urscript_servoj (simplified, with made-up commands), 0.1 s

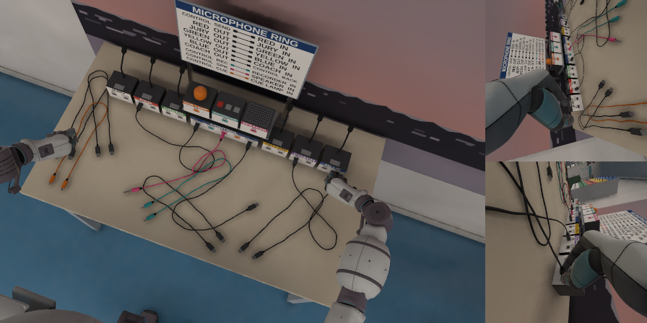R joints 40 41 -18 64 104 -57 -128, 802 -441 45, 72 10 -69, 2 99 16, 0, tips 19 43 153, 25 71 155, 8 56 78. L joints 107 96 -120 127 28 -22 -6, 550 457 213, 62 36 -70, -51 86 0, 12, tips 21 -35 154, 23 -81 155, 8 -54 93. Torso joints 546. Base. Camera 218 -181 1477, 34 5 -94, 34 -94 7
right: servoj([0.6904, 0.7175, -0.3112, 1.1094, 1.8188, -0.9905, -2.2315])
right: rq_move(255)
right: set_thumb([0.019, 0.043, 0.153])
right: set_index([0.025, 0.071, 0.155])
right: set_middle([0.008, 0.056, 0.078])
left: servoj([1.8630, 1.6670, -2.0902, 2.2228, 0.4940, -0.3856, -0.0979])
left: rq_move(230)
left: set_thumb([0.021, -0.035, 0.154])
left: set_index([0.023, -0.081, 0.155])
left: set_middle([0.008, -0.054, 0.093])
set_torso([0.546])
set_base([0.000, 0.000, 0.0000])

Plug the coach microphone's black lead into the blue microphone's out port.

right: servoj([0.7078, 0.7061, -0.3152, 1.0814, 1.8168, -0.9943, -2.2472])
right: set_thumb([0.026, 0.076, 0.140])
right: set_index([0.030, 0.040, 0.140])
right: set_middle([0.008, 0.055, 0.079])
left: servoj([1.8628, 1.6609, -2.0921, 2.2182, 0.4931, -0.3857, -0.0943])
left: set_thumb([0.021, -0.036, 0.154])
left: set_middle([0.008, -0.054, 0.092])
set_base([0.000, 0.000, 0.0004])
